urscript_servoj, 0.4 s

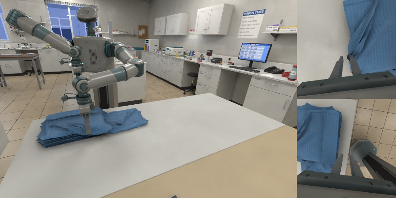R joints 115 1 -114 121 -78 59 -14, 397 66 202, 0 0 -100, -82 -58 0, 28. L joints 78 39 -88 80 -98 83 -16, 694 295 84, 0 0 -100, -84 -55 0, 26. Torso joints 748. Base. Camera 1290 721 555, -91 -15 -38, -18 98 4
servoj([2.0066, 0.0184, -1.9839, 2.1059, -1.3633, 1.0265, -0.2504]) # right
rq_move(200) # right
servoj([1.3619, 0.6871, -1.5318, 1.3889, -1.7178, 1.4466, -0.2813]) # left
rq_move(202) # left
set_torso([0.748])
set_base([0.000, 0.000, 0.0000])

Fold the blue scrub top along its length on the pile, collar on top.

servoj([1.3579, 0.6907, -1.5323, 1.4079, -1.7196, 1.4454, -0.2658]) # left
rq_move(218) # left
set_base([0.000, 0.000, -0.0004])
